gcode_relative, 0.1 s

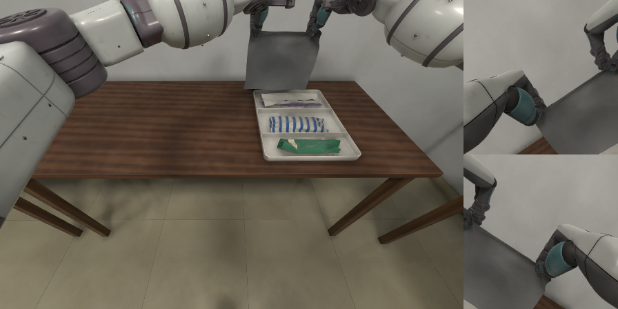R 1027 -297 1131, 50 7 -87, 86 9 50, 0, tips 21 49 154, 25 65 155, 6 61 155. L 1024 -93 1132, 49 -5 -87, -87 9 -49, 0, tips 19 -47 153, 28 -62 155, 5 -59 153. Base. Head 0 49. Camera 233 0 1321, 66 0 -75, 0 -100 0

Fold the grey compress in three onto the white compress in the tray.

T1 G91 G1 X7.1 Y-9.8 Z-0.2 A0.0 B0.0 C0.0 S0.1
T2 G91 G1 X7.0 Y-9.4 Z-0.4 A0.0 B0.0 C0.0 S0.1
